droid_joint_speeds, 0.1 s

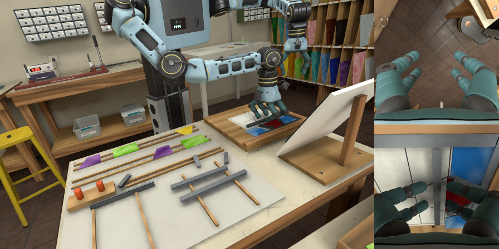R joints 41 -6 -59 67 30 -93 70, 449 58 865, 3 -1 -100, 97 -25 3, 27, tips 19 -22 109, 19 22 109, -19 22 109, -19 -22 109. L joints 104 78 -121 118 -96 73 -109, 396 333 980, 0 0 -100, -86 -51 0, 58, tips 19 37 131, 19 -37 131, -19 -37 131, -19 37 131. Torso joints 797. Base. Camera 818 -554 1211, -74 52 -43, 62 77 -13

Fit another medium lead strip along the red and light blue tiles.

[-0.11, 0.22, -0.21, 0.49, -0.34, 0.02, 0.22, 0.75, 0.000, 0.000, 0.000, 0.000, 0.000, 0.000, 0.000, 0.000, 0.000, 0.000, 0.000, 0.000, 0.00, 0.00, 0.00, 0.00, 0.00, 0.00, 0.00, 0.48, 0.000, 0.000, 0.000, 0.000, 0.000, 0.000, 0.000, 0.000, 0.000, 0.000, 0.000, 0.000, 0.000, 0.000, 0.000, 0.00]
